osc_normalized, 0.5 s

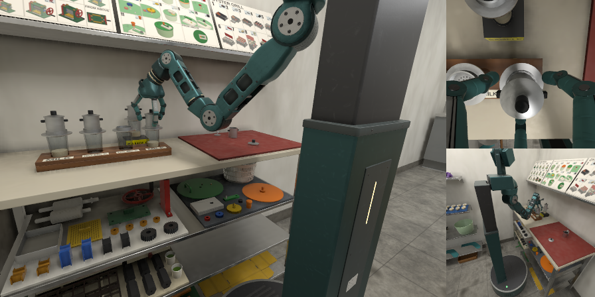R 544 257 144, 24 -1 -97, -52 -84 -12, 74, tips 0 -45 152, 39 23 153, -39 23 152. Base. Camera -342 496 266, 80 -54 -26, -55 -84 3

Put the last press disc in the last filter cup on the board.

[0.000, 0.000, 0.185, 0.000, 0.000, 0.000, -0.01, 0.000, -0.007, 0.000, 0.000, 0.000, 0.000, 0.000, 0.000, 0.000, 0.000, 0.000, 0.000]
